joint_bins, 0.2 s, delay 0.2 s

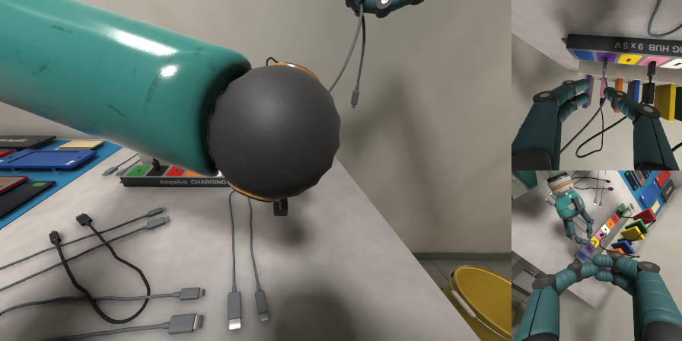R joints 79 56 -39 84 109 -90 -3, 514 -139 315, 0 57 -82, 64 63 44, 0, tips 0 -6 130, 12 3 131, -12 4 131. L joints 81 26 -91 111 8 -87 20, 495 -44 107, 86 -15 -49, 12 99 -8, 20, tips 0 19 145, 12 -18 146, -12 -18 147. Torso joints 484. Base. Head 0 33. Camera 197 0 260, 84 0 -54, 0 -100 0

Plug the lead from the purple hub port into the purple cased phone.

128 128 128 128 128 128 128 0 128 128 128 128 128 128 128 128 128 137 112 156 120 152 108 136 40 128 128 128 128 128 128 128 128 128 128 128 128 128 128 128
